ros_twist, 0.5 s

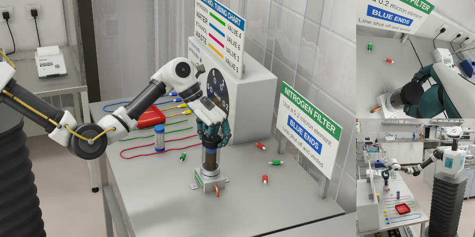R 482 -555 164, 0 0 -100, 23 -97 0, 46, tips 17 15 125, 24 76 125, 6 76 125, -10 40 59, -21 40 53. Base. Camera -372 -1217 865, 63 59 -51, 68 -73 0

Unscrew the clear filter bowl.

twist: {linear: {x: 0.001, y: 0.001, z: 0.001}, angular: {x: 0.00, y: 0.00, z: 1.96}}
gripper: {position: 0.032}
thumb: {thumb_x: -0.003, thumb_y: -0.014, thumb_z: 0.006}
index: {index_x: 0.000, index_y: 0.008, index_z: 0.002}
middle: {middle_x: 0.001, middle_y: 0.008, middle_z: 0.003}
ring: {ring_x: -0.002, ring_y: 0.003, ring_z: -0.004}
little: {little_x: -0.001, little_y: 0.003, little_z: -0.004}
cmd_vel: {linear: {x: 0.000, y: 0.000}, angular: {z: 0.000}}
